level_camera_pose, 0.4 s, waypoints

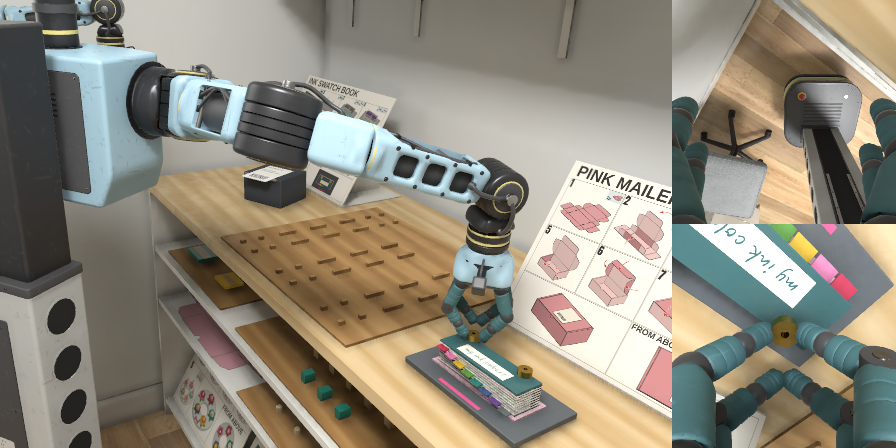R 225 473 821, 1 100 8, -96 -1 29, 12, tips 19 -14 131, 19 14 130, -19 6 127, -19 -7 127. L -500 301 1466, 0 100 0, 92 0 -39, 112, tips 19 66 131, 19 -66 131, -19 -66 131, -19 66 131. Base. Camera 538, 1 36 93, 100 -4 0
R556618455501600508404499529012t500500500i500500500m500500500r500500500 L375575617500600500592500461112t500500500i500500500m500500500r500500500 B500500500

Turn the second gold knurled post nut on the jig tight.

R559618452507600501483500599001t500505499i500492498m500501501r500498501
